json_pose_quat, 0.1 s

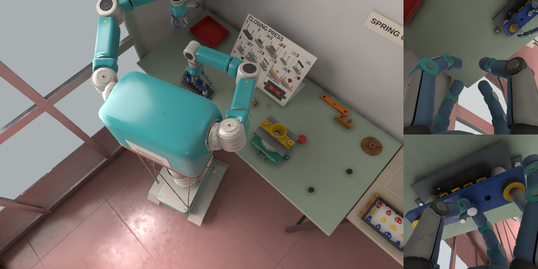R 389 57 96, -1 -3 -100, -100 -4 1, 8, tips 0 -10 123, 77 0 121, 0 12 123, -78 0 120. L 521 194 304, 0 0 -100, -34 -94 0, 32, tips 0 23 123, 23 0 123, 0 -22 123, -23 0 123. Base. Camera -307 -391 1258, 33 22 -92, 44 -90 -6
{"right": {"position": [0.389, 0.057, 0.096], "rotation": [0.014, 0.722, -0.691, 0.004], "gripper": 0.008, "thumb": [0.000, -0.010, 0.123], "index": [0.077, 0.000, 0.121], "middle": [0.000, 0.012, 0.123], "ring": [-0.078, 0.000, 0.120]}, "left": {"position": [0.521, 0.194, 0.304], "rotation": [0.002, -0.985, 0.171, -0.001], "gripper": 0.032, "thumb": [0.000, 0.023, 0.123], "index": [0.023, 0.000, 0.123], "middle": [0.000, -0.022, 0.123], "ring": [-0.023, 0.000, 0.123]}, "base": [0.000, 0.000, 0.000]}

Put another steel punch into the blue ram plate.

{"right": {"position": [0.389, 0.058, 0.091], "rotation": [0.016, 0.723, -0.691, 0.000], "gripper": 0.000, "thumb": [0.000, -0.008, 0.122], "middle": [0.000, 0.010, 0.122]}, "left": {"gripper": 0.031, "thumb": [0.000, 0.023, 0.124], "ring": [-0.022, 0.000, 0.123]}}
